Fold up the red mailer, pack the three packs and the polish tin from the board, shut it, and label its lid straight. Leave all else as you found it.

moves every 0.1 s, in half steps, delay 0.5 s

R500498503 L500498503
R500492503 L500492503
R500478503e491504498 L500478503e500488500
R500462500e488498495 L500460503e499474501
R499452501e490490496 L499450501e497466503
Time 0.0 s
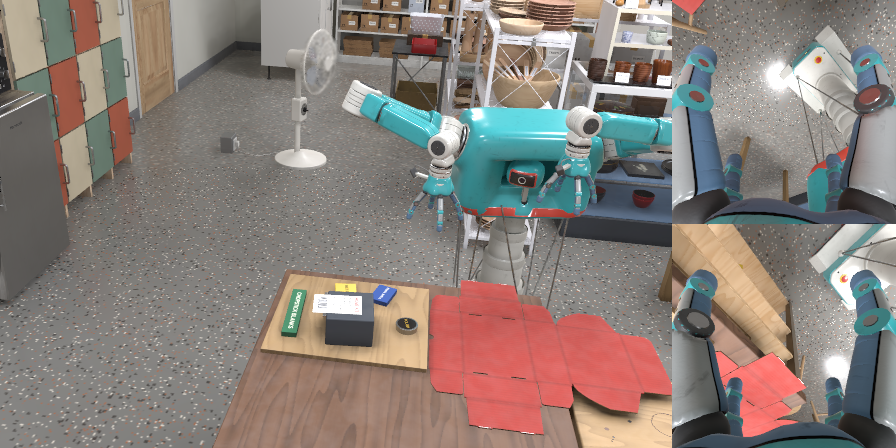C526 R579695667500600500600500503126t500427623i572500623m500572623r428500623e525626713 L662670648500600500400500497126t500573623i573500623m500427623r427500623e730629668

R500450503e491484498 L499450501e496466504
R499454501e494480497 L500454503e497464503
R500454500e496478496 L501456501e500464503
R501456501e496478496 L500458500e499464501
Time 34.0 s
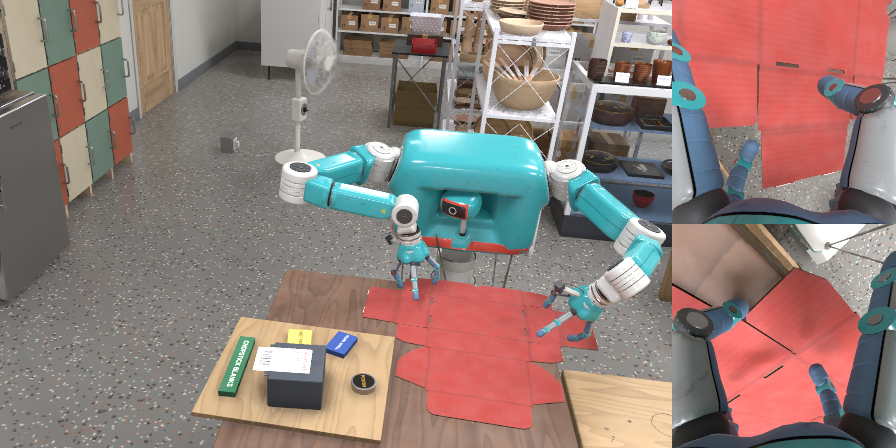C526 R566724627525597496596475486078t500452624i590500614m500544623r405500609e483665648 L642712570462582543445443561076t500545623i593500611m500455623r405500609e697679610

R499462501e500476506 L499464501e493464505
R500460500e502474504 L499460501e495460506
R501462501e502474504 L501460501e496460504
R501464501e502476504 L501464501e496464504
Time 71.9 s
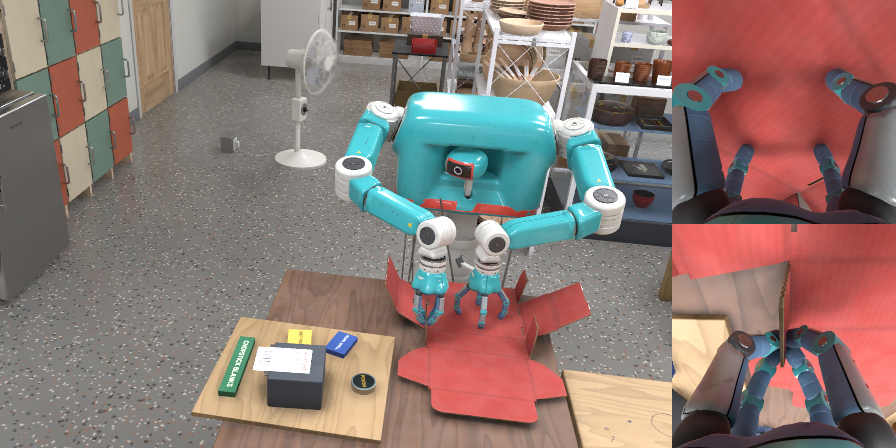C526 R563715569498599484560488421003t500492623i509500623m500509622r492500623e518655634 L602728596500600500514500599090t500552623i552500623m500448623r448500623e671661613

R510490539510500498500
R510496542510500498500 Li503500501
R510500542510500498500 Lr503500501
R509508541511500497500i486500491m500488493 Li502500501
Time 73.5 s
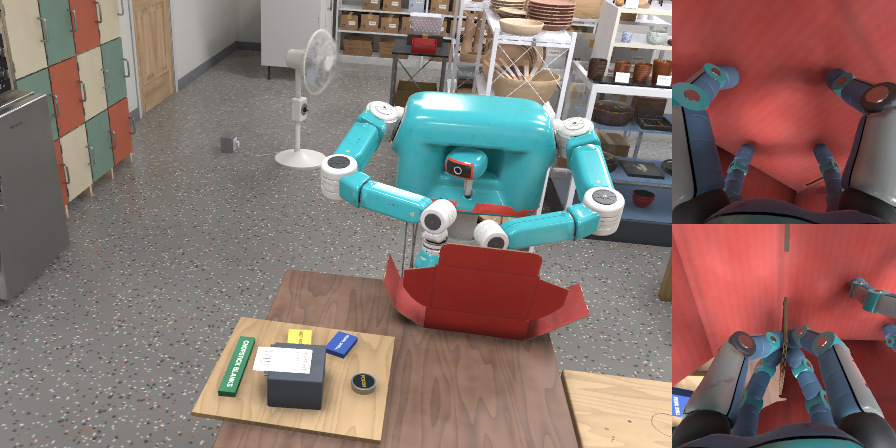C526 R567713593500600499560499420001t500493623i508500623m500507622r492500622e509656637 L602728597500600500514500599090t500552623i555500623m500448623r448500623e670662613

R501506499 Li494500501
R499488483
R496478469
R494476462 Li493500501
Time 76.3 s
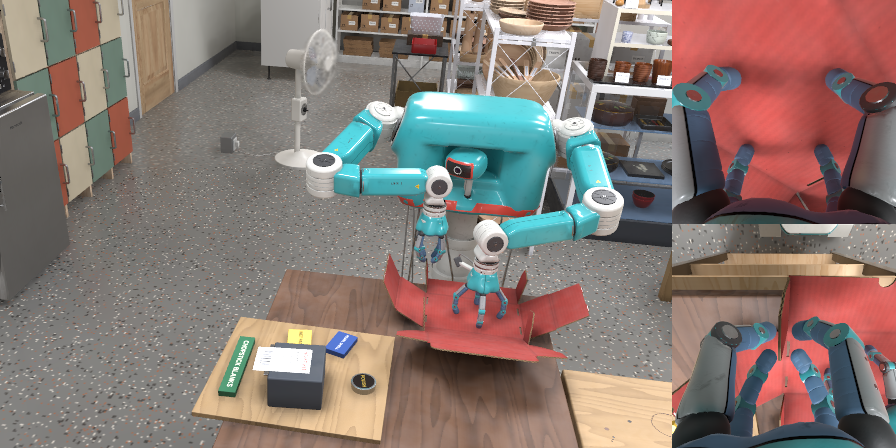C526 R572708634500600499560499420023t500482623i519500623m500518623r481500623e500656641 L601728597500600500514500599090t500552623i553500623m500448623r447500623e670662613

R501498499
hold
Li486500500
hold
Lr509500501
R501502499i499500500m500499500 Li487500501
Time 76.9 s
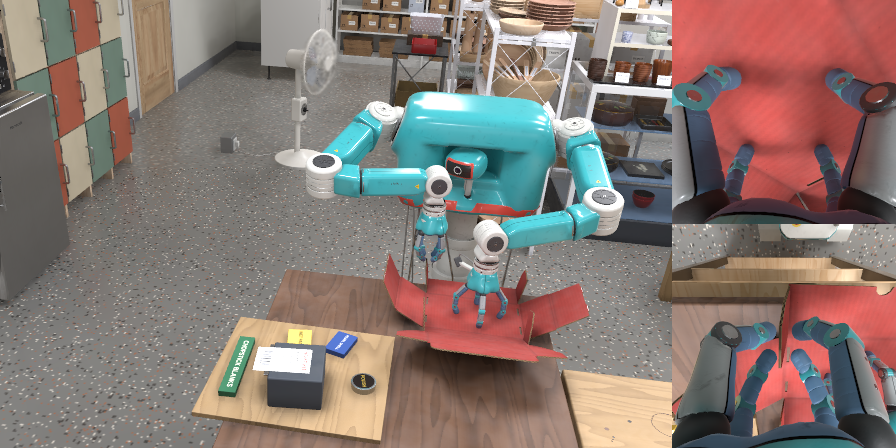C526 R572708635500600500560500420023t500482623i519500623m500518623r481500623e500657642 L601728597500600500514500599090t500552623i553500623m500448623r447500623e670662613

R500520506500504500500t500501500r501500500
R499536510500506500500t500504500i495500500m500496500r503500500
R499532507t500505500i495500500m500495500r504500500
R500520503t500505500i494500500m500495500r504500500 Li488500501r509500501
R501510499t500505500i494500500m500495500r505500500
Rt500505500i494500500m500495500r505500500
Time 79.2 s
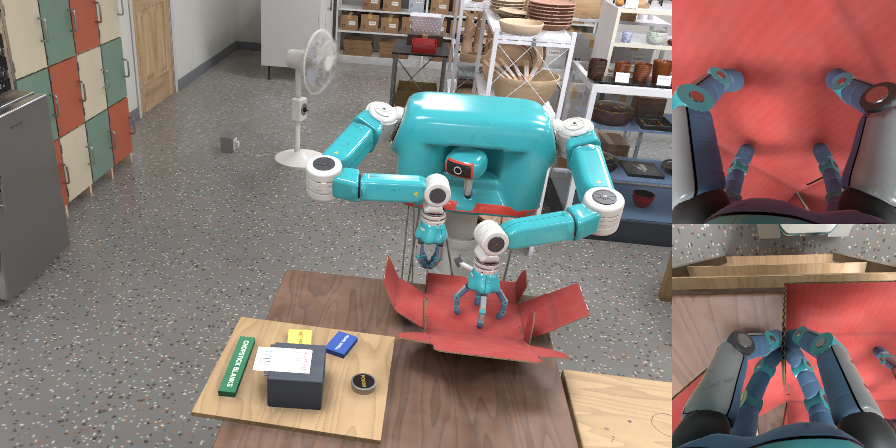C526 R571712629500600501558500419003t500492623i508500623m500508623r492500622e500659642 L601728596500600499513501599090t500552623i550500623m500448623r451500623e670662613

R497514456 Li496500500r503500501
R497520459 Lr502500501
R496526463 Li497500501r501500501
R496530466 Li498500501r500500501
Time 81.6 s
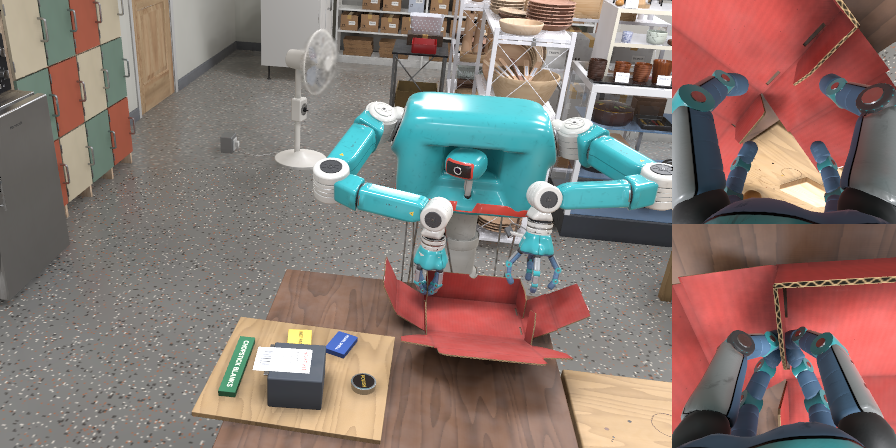C526 R569717605500600500558500418003t500492623i507500622m500508623r492500622e505659640 L629702593497597478517523596079t500546623i546500623m500454623r453500623e702644615

Rm501464465r531500472 L499518501
Rm501464465 L500514500
R502508504500500500500t500519486i473500478m501471475r525500480 L501514501
R501502496500494500500t500507496i489500494m500489493r510500494 L501512501499498501500t500502501
R498496490499490501500t500499500i501500500m500501500r499500500
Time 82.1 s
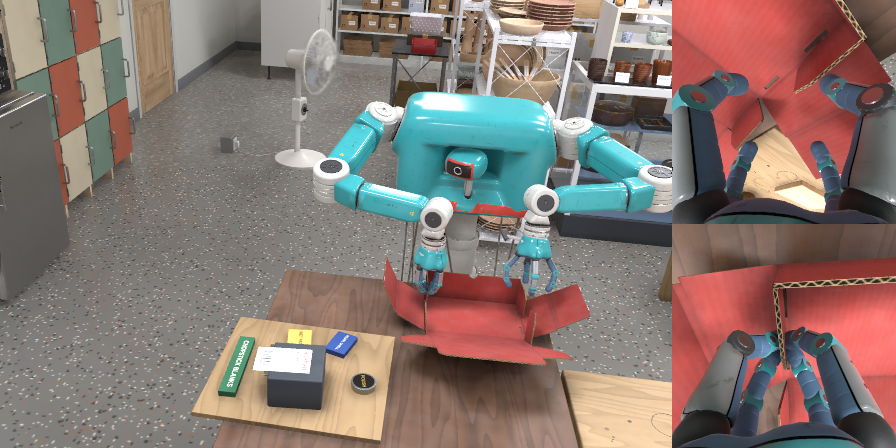C526 R568717605500600500558500418002t500493622i507500622m500508623r493500622e505659640 L628706594498597478512522597079t500546623i546500623m500454623r453500623e701646614

R498490490499492501500t500498500i502500500m500502500r498500500 Lt500505502
R498482496t500497500i503500500m500503500r497500500
R500460500t500497499i503500499m500504499r497500499 L501510501t500507502
R500442494t500496500i504500500m500505500r496500500
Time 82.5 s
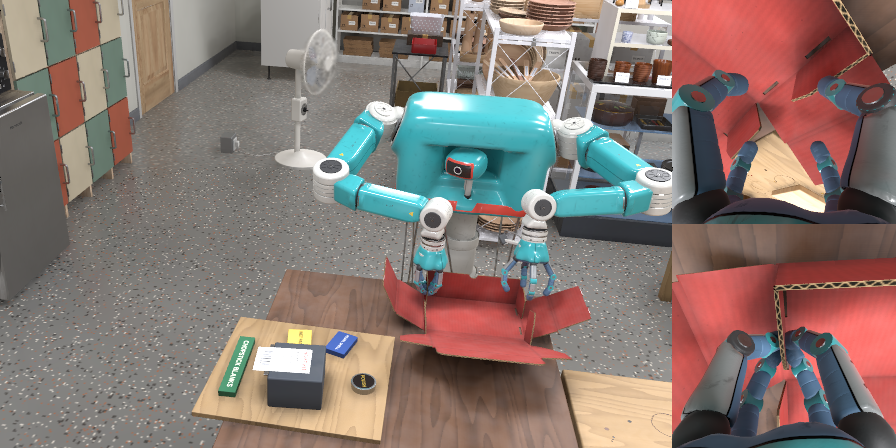C526 R569718606501600500558500418002t500493622i507500622m500508623r493500622e504659640 L628708594498598478512522597077t500544622i546500623m500454623r453500623e700648614

R494448462496500502500t500493501i508500500m500508500r493500501e507464490 Lt500508501
R491464430493500502500m500506500e518468487 Lt500508501
R489474414490500502500 Lt500509501
R488478410490500502500 Lt500510501
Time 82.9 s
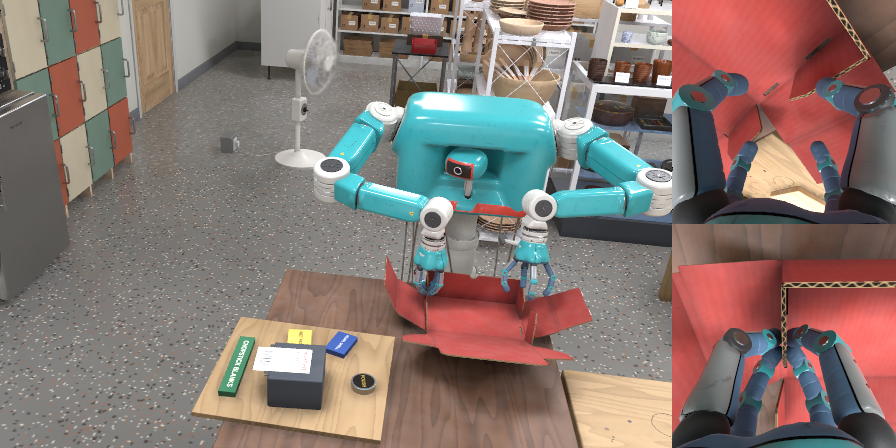C526 R568716604500600500562500422008t500489623i510500623m500511623r490500622e505658639 L628708594497598478511522597076t500543623i546500623m500454623r453500623e700648614

R488482410490500502500r499500500 L503512503t500510500
R487486417492500500500r499500500 Lt500510500
R492490449493500499500 Lt500511500
R498496485
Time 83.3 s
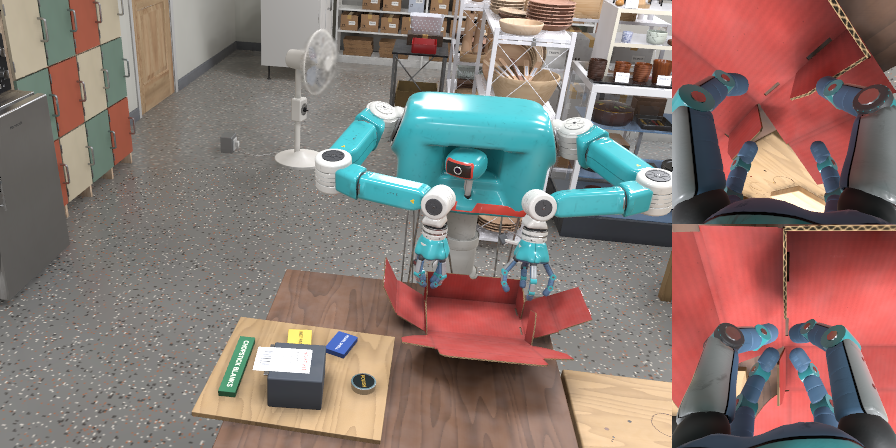C526 R567706596500600497562498422021t500483623i516500623m500517623r484500623e506651637 L628708593497598478510522597077t500544623i546500623m500454623r453500623e700648614

R500498500
Lt500511500
hold
Lt500512500
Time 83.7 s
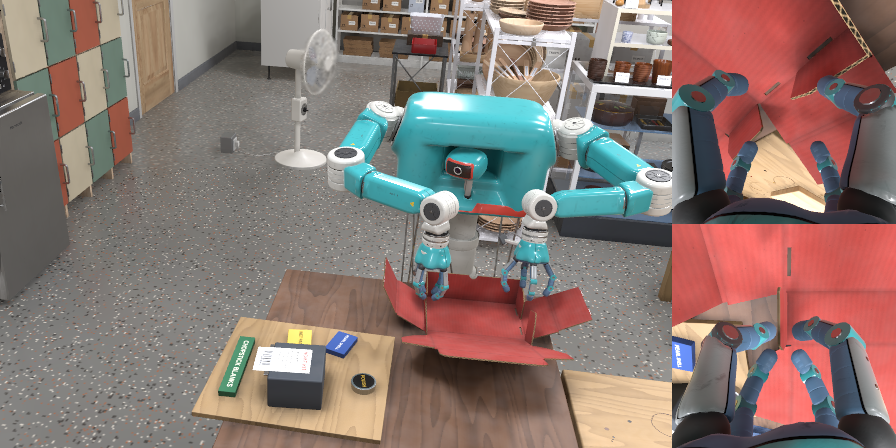C526 R564702576499600491562494422024t500482623i519500623m500519623r482500623e514648634 L628708593497598478510522597078t500545623i546500623m500454623r453500623e700648614

R500498503
hold
R500496503
Lt500512501
hold
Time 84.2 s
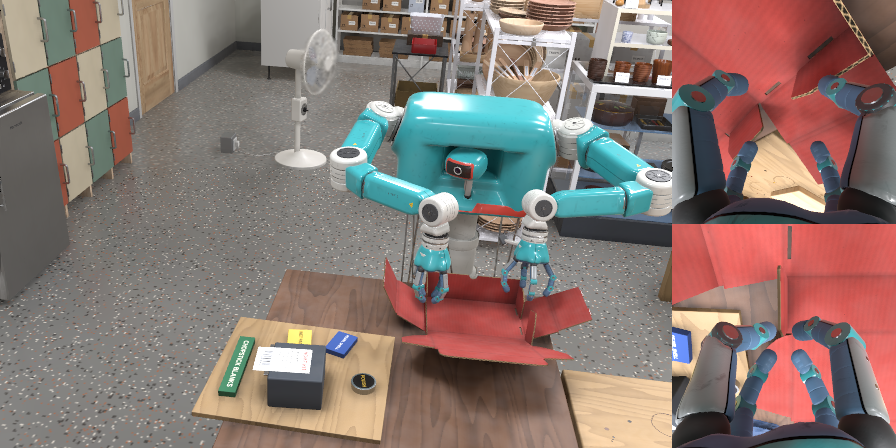C526 R564702574499599489562492422024t500482623i519500623m500519623r481500623e515648633 L628708593497598478510522597078t500545623i546500623m500454623r453500623e700648614

Lt500513501
R500512500t500502499i498500499m500498499r503500499
R500538497t500506498i493500497m500493497r508500497 Lt500513500
R500548497501498501500t500505500i496500500m500496500r504500500
R500532500i498500501m500498501r502500501
R501514501t500503501i499500502m500499502r502500502
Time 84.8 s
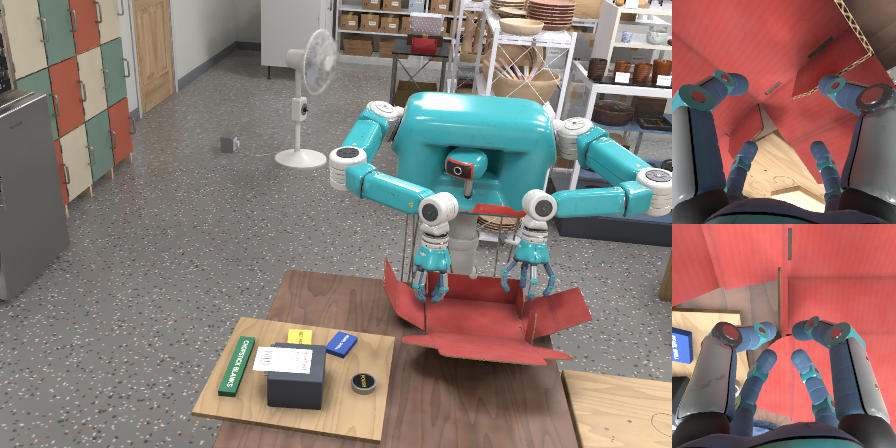C526 R564702575499599489562492422024t500482623i519500623m500519623r481500623e515648634 L628708593497598478510522597079t500546623i546500623m500454623r453500623e700648614

R501504501t500504501i497500501m500497501r503500501
Rt500505500i496500500m500496500r505500500 Lt500511500
Rt500506500i495500500m500495500r506500500
R501498501t500506500i495500500m500495500r506500500
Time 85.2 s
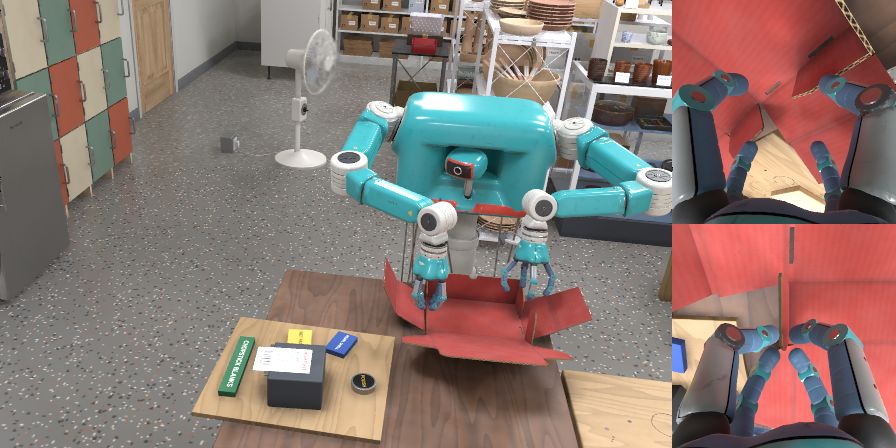C526 R564709574499599490562493422015t500486622i515500621m500515621r486500622e516652634 L628708593497598478510522597079t500546623i546500623m500454623r453500623e700648614

Rt500500499i499500500m500500499r506500500 Lt500510500
R500498503t500504498i497500498m500496498r504500498
R500498506t500508495i491500495m500490495r509500494
R500498508t500512494i486500492m500485492r514500491 Lt500509500
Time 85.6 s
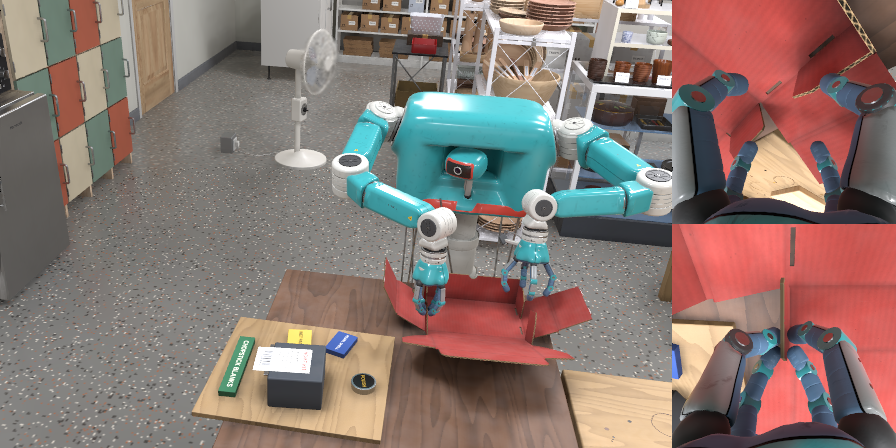C526 R564711574499599490563493422009t500490624i513500623m500513623r489500624e516653634 L628708593497598478510522597080t500547623i546500623m500454623r453500623e700648614

R500496508t500512493i484500491m500484491r515500490
R502494515503500500500i485500492
R505492529507500498500i486500492m500486492
R507494537508500500500
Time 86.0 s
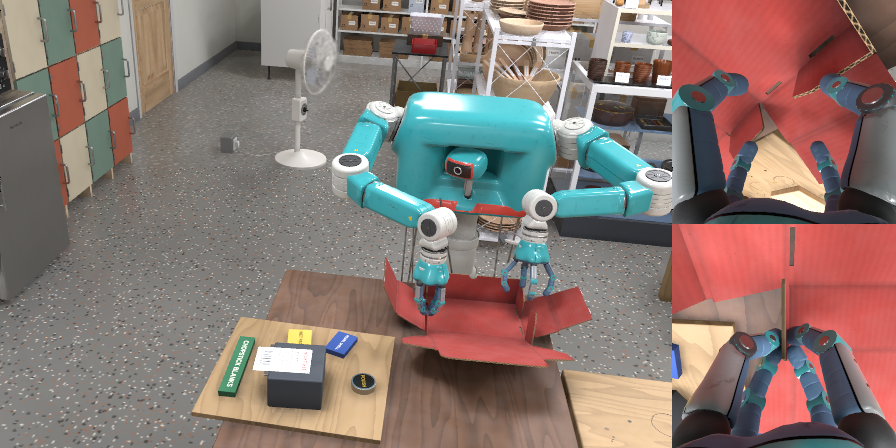C526 R564711574499599490563493422007t500491624i511500624m500512624r492500625e516653634 L628708593497598478510522597080t500547623i546500623m500454623r453500623e700648614

R507500539508500500500e489498503 Lt500508501
R509504541510500498500
R509508541510500498500
R509516541i485500491m500489494 Lt500506501
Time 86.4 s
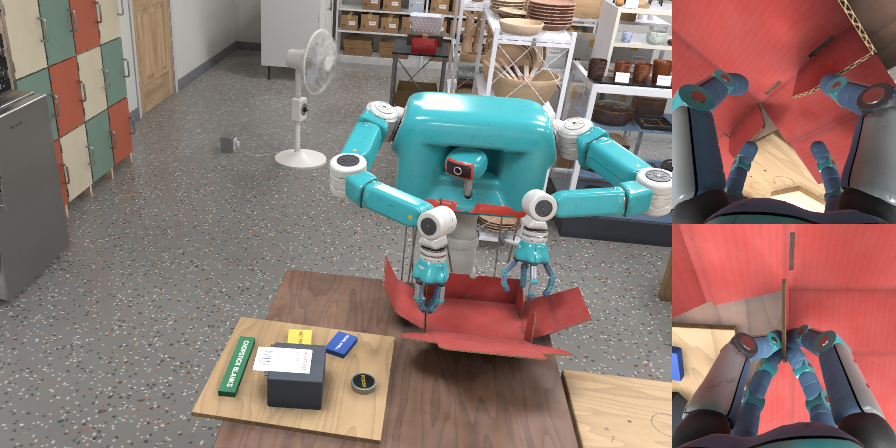C526 R564711576499600490563493422003t500493623i509500623m500509623r493500623e515653634 L628708593497598478510522597080t500547623i546500623m500454623r453500623e700648614

R509522538506498500500
R507530537
R507536534
R505536527 Lt500506500
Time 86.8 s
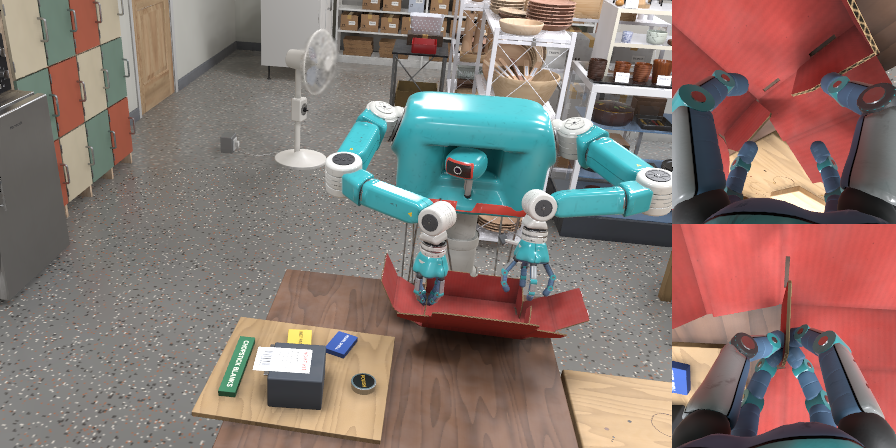C526 R565711584499600496562498422002t500493623i510500623m500508622r492500623e512653635 L628708593497598478510522597081t500548623i546500623m500454623r453500623e700648614

R503530514501500499500
R502522504i484499491m500491496r515499492
Ri484499490r515499492
Ri484499490r515499492
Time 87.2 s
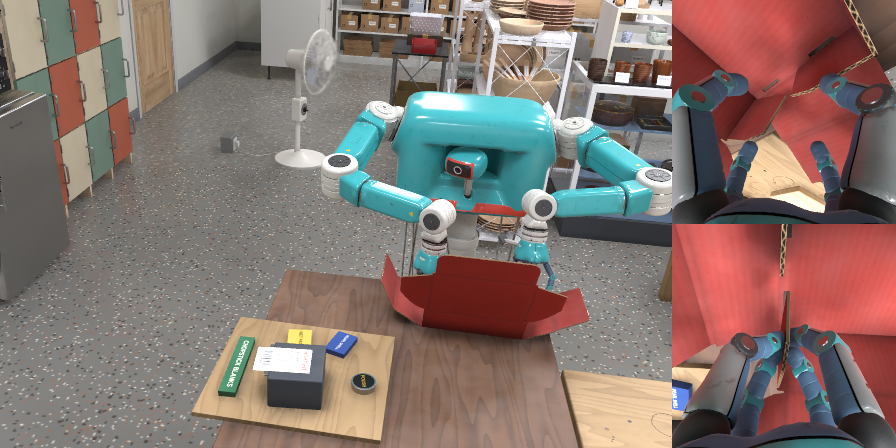C526 R566713592499600499562500422001t500494623i510500623m500508621r492500623e509655637 L628708594497598478510522597080t500547623i546500623m500454623r453500623e700648614

R498512496i484499490r515498492
Ri484498490r515498492
Rt500518488i474498481m500482489r524498483 L503512500501502499500
Rt500525480i465499468m500471477r534499470 L499512499507506498500
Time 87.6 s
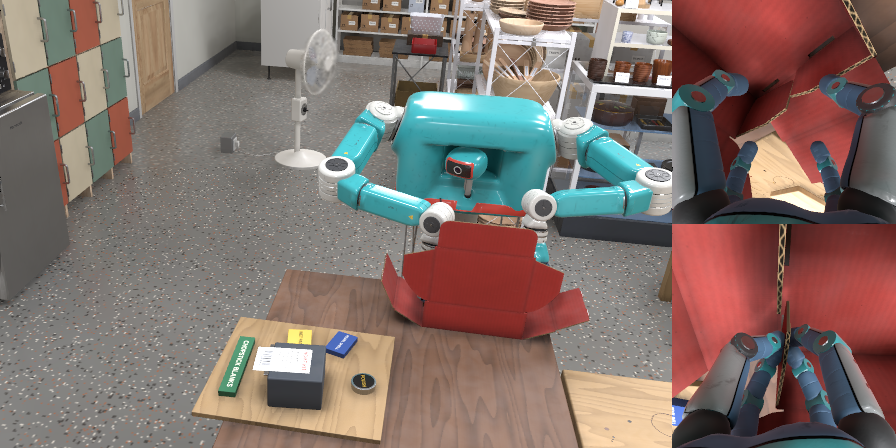C526 R567717596499600499562499422000t500494623i510500623m500508621r492500623e508658638 L628708594497598478510522597079t500546623i546500623m500454623r453500623e700648614

Rt500527478i463499465m500469474r536499467 L497512500513506498500t500507501
Ri463499465r536499468 L499514499517504496500
Ri463499465r536499468 L500514500518502495500
Ri463499465r536499468 L501516501517500496500t500506501
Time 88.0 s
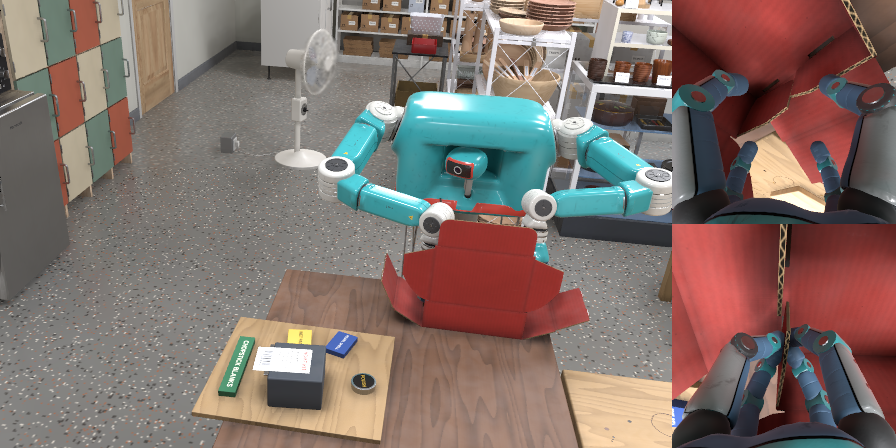C526 R567717596500600499562500422001t500494623i510500623m500508621r492500623e508658638 L628708594497598478510522597079t500546623i546500623m500454623r453500623e700648614

Ri464499465r536498468 L501516501513500498500
Ri464498465m500469475r536498468 L501516501508500500500t500505501
Ri464498465r536498468 L501514501504500498500t500504501
Ri463498464r536498468 L500514503
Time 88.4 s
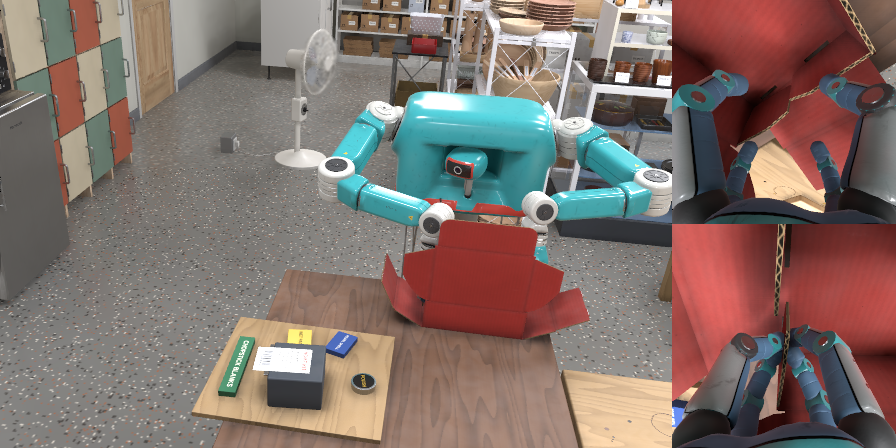C526 R567717596500600499562499422000t500494623i509500623m500507621r492500623e508658638 L627709594498599488514512598080t500547623i546500623m500454623r453500623e698648614

Rt500514491i478499485m500483489r521499486 Lt500503500i499500500m500501500r502500500
Rt500501500i499500500m500499500r501500500 Lt500497500i493500500m500507500r507500500
Rt500499500i502500500m500501500r499500500 Lt500492499i487500499m500513499r513500498
Rt500498500i503500500m500503500r497500500 Lt500491499i488500499r512500498
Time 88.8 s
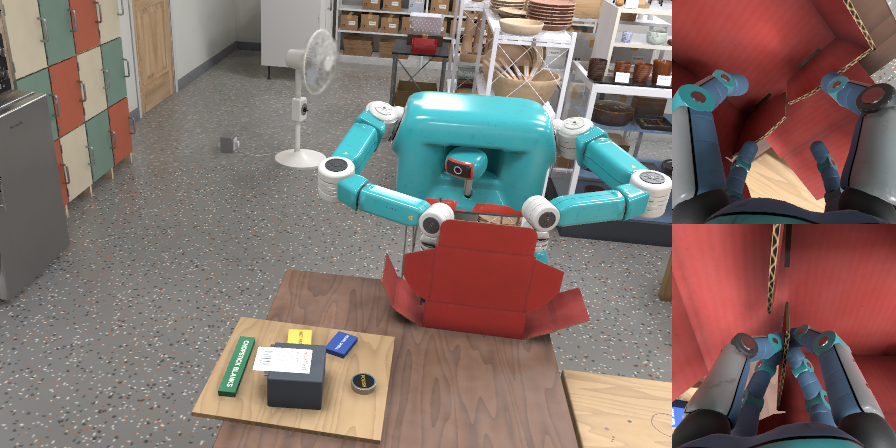C526 R567717596500600499562499422000t500494623i509500623m500507621r492500623e508658638 L627710594499600499514501599081t500548623i546500623m500454623r453500623e696649613

Rt500497499i503500499m500504499r496500499 Lt500494500i496500500m500505500r504500500
Rt500491499i507500499m500509500r492500499 Lt500498500i503500501m500499501r497500501
Rt500487499i510500500m500513501r489500500 Lt500500501i506500501m500496501r494500501
Rt500491500i508500500m500508502 Lt500501500i506500500m500495501r494500500
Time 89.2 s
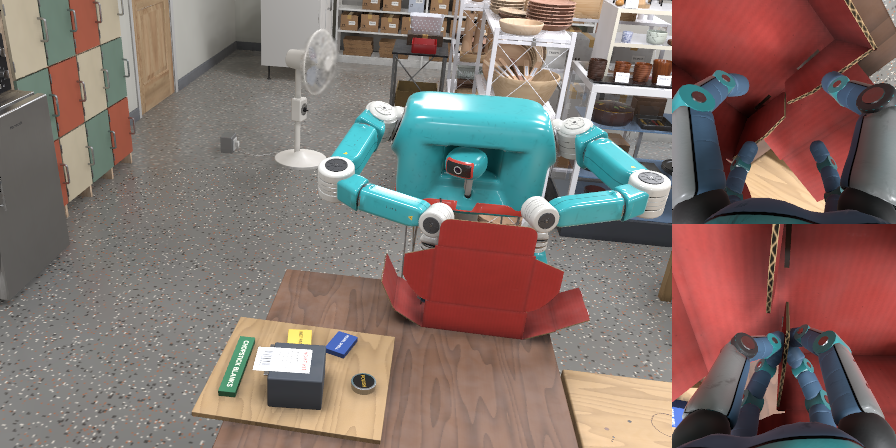C526 R567717596500600499562499422001t500493623i510500623m500508622r492500623e508658638 L627710594500600501514499599080t500548623i545500623m500455622r455500623e695649613

Ri503500500m500503501r496500501 L501508501t500502500i505500500m500494501r495500500
Rt500500501 Li504500500r496500500
R500490500 Lt500502501m500494502
R500478500 Li502500500m500494501r498500500
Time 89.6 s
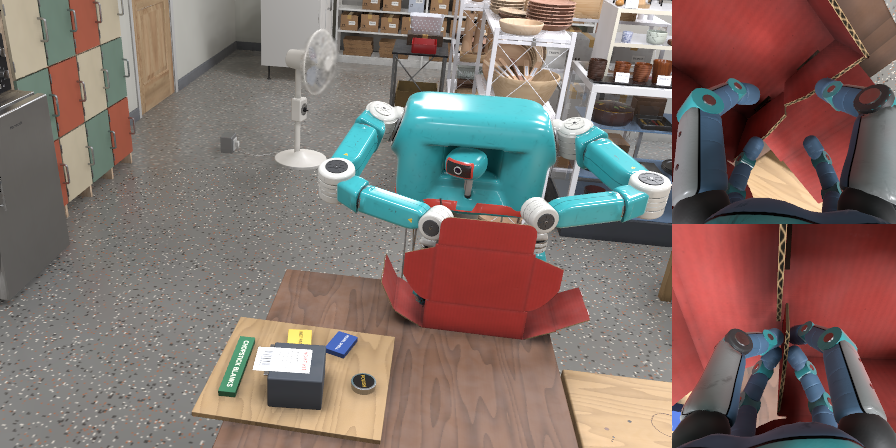C526 R567719596500600500562500422011t500489623i514500623m500512621r488500622e508659638 L627710594500600500514500599066t500542622i536500622m500463622r464500622e695650613

R500460500 Li502500500r498500500
R501440501 L503510500m500494501
R500428500t500491499i508500500m500509500r491500500 Lt500502500
R500426500t500485499i514500500m500515500r485500500
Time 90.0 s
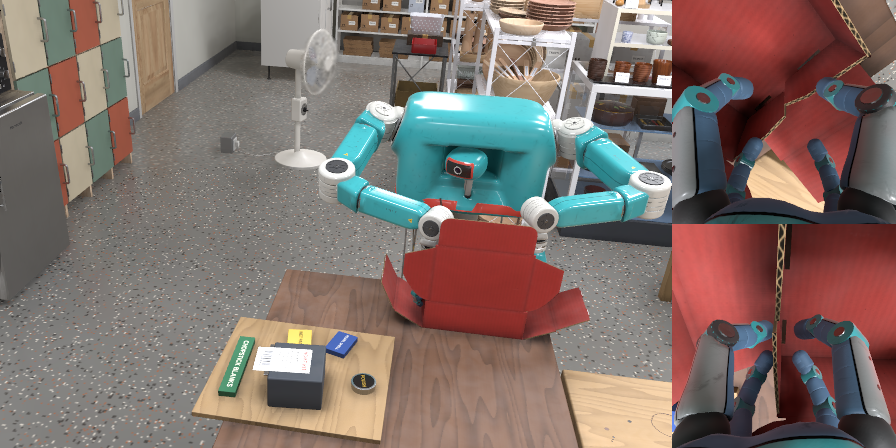C526 R567719596500600500562500422027t500480623i521500623m500520623r480500623e508659638 L626710594500600499514501599069t500543622i542500623m500462622r458500623e696649613

R494436516501516499500t500493500i507500500m500507500r493500500e485466502
R478454542500542494500t500491500i510500500m500510500r490500500e457478517
R460472553500562492500t500486500i515500500m500515500r485500500 Lm500494502
R441482546501568490500t500478500i523500500m500523500r477500500
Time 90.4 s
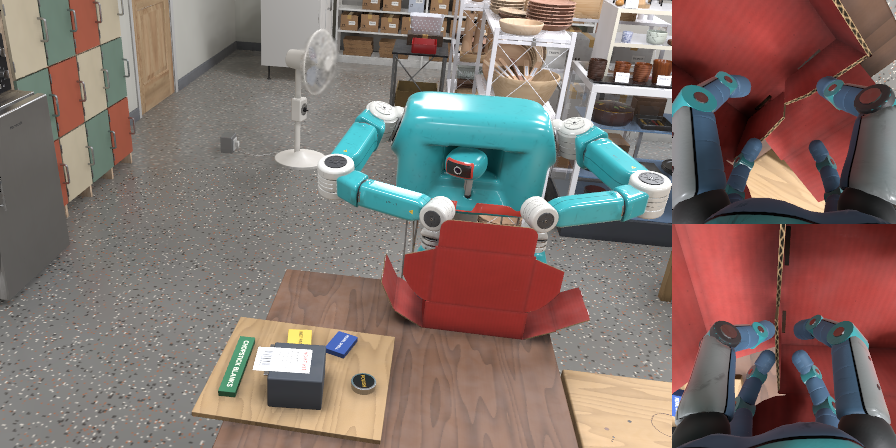C526 R567711596500600500563500422026t500480623i520500623m500520623r480500623e507655637 L626710594500600499514501599070t500544623i544500623m500461622r456500623e696649613

R432488533504570490500t500483500
R429492524505570488500t500490500 Li501500500r499500500
R429494519507570490500i505500500
R428496513507572490500m500502500
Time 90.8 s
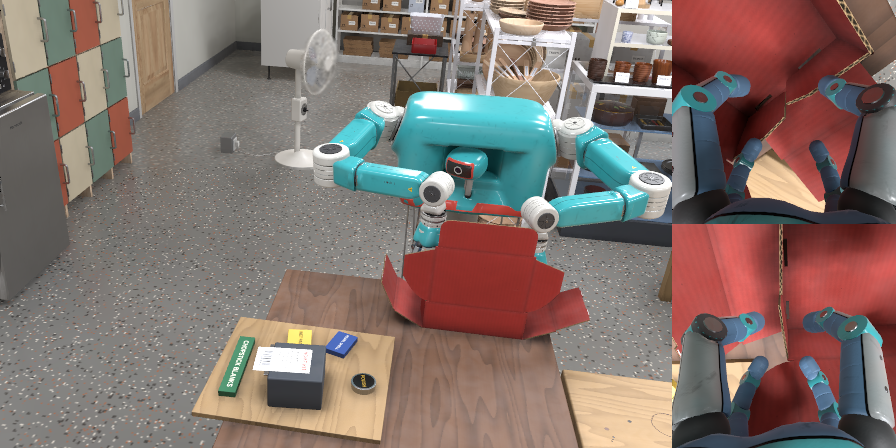C526 R565697600502600499550499414049t500468623i531500623m500531623r469500623e502648639 L626710594500600499514501599071t500545622i545500623m500461621r455500623e696649613

R430498509508572491500
R429502503509570490500
R433506496509572490500
R436512490511572491500e472492539
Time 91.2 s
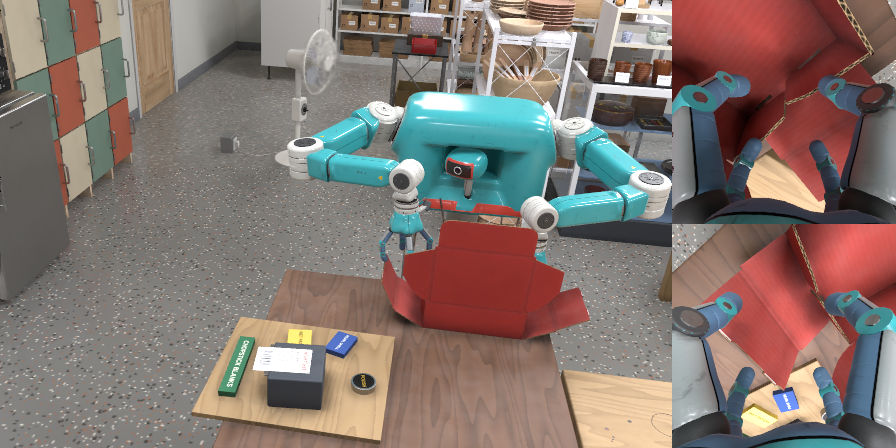C526 R551695608509600498500498400092t500447623i552500623m500552623r448500623e486648650 L626710594500600499514501599071t500545622i545500623m500461622r455500623e696649613

R444530492510554495500e480498531
R452554499506526503500e488514522
R470568503502506507500e495528514
R493570502500500506500
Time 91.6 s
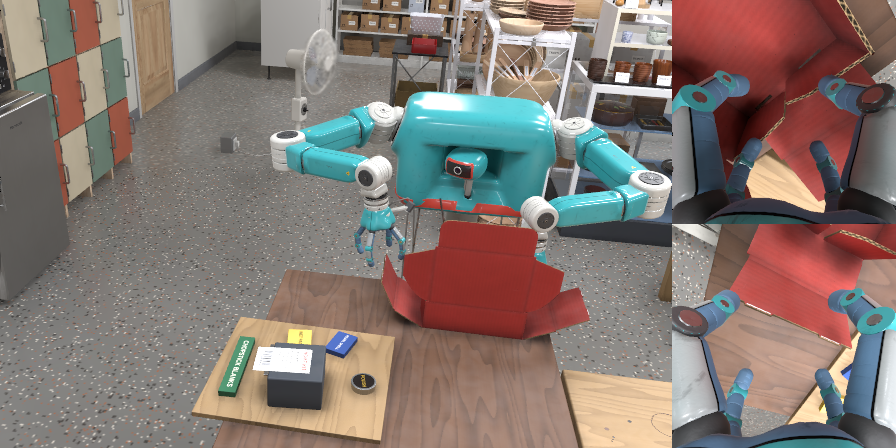C526 R535694610516599498448506415095t500446623i554500623m500554623r446500623e475648662 L626710594500600499514501599071t500545622i545500623m500461622r455500623e696649613

R514554499
R528530496498498496500
R537502493497500492500
R542478493497500489500
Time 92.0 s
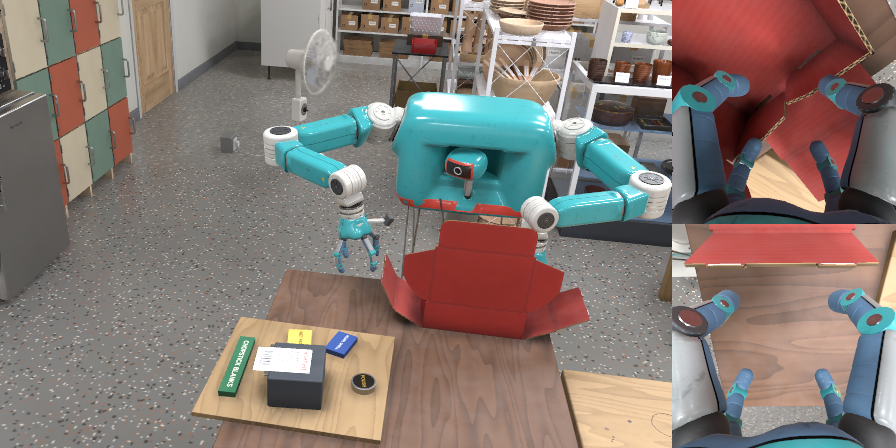C526 R523702609518598497420513442095t500446623i554500623m500554623r446500623e470648669 L626710594500600499514501599072t500546622i545500623m500461622r455500623e696650613

R549462491498500482500
R556458489496500472500
R562458489496500475500
R567460489498500487500
